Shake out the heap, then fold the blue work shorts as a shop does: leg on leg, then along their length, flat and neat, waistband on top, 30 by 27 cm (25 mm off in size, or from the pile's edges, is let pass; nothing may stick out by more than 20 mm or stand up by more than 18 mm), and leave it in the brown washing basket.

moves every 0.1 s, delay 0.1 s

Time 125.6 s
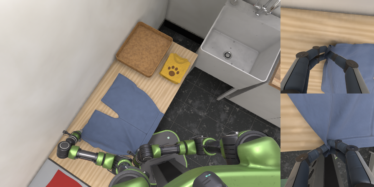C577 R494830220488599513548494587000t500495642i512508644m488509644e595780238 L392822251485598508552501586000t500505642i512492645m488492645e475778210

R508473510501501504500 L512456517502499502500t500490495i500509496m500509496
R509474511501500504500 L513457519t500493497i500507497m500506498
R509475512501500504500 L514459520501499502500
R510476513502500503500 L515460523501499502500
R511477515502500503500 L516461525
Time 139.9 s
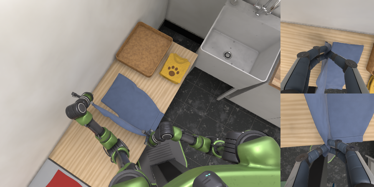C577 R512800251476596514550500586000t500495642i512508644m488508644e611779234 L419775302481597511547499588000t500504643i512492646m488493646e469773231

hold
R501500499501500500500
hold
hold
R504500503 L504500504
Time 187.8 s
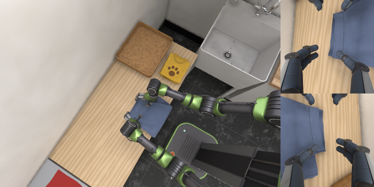C577 R501820312441580491425449543047t500467645i512531646m488531646e603760292 L484820284478580555575550457047t500532645i512468646m488469647e553760206

R539489485507501508500t500496500i500504500m500504500 L536489479504499509500t500504500i500496500m500496500
R547489482508501509500 L544489474505499511500
R553490480508501510500t500496500i500504500m500504500 L548490472505499513500t500504500i500496500m500496500
R555492480509501511500t500497500 L549492470505499514500i500497500
R556495480509502511500t500496500i500504500m500504500 L550494470506498514500t500504500i500496500m500496500
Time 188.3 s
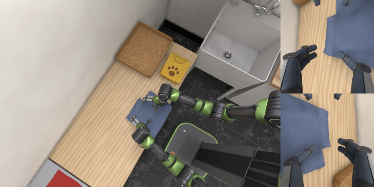C577 R517816306432574499432438539057t500463645i512536646m488536646e626768282 L499816275467573559568562461056t500537645i512464646m488464646e574768191

R558498479510502513500 L552497468506498514500
R561500478510502514500t500497500i500503500m500503500 L555500467507498515500t500503500i500497500m500497500
R566503477511502514500 L558504464508498516500
R568505476511503515500t500497500i500503500m500503500 L560506464508497517500t500503500i500497500m500497500
R566508478511503515500 L558509464508497517500t500502500
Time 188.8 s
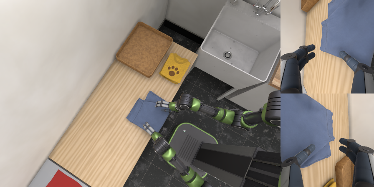C577 R540816299421560510445423531064t500459645i512540646m488540646e660767271 L520816264451560563555578468064t500541645i512460646m488460646e598768167

R560510480511503515500t500498500i500503500m500503500 L553510468508497517500t500502500i500497500m500497500
R548513486511503515500 L542513474508498517500
R537516490511503515500t500499500 L531516481509498517500t500501500
R525525496511503516500 L520524487509497517500
R518533499511503516500 L513533492510497517500
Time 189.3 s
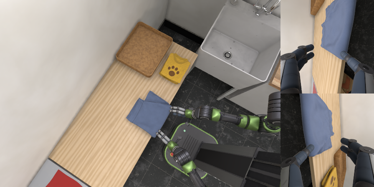C577 R560820293411541521463409521069t500456645i512543646m488543646e685758268 L537820253437540566536591479069t500543645i512457646m488457646e603760144

R512542500511503516500 L509542495509497517500
R509546500510503515500 L507547497509498515500
R506544499508503513500 L506544499508498513500
R503536498506502511500 L504537500506499510500
R501524498 L503524500
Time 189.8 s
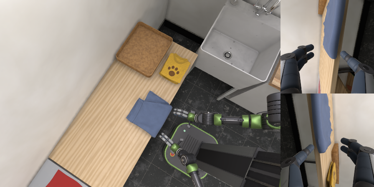C577 R564836293406519529483402509070t500456645i512543646m488543646e684759274 L540836251428518567516598491069t500544645i512457646m488457646e593762146

R500512498
hold
hold
hold
L500500500
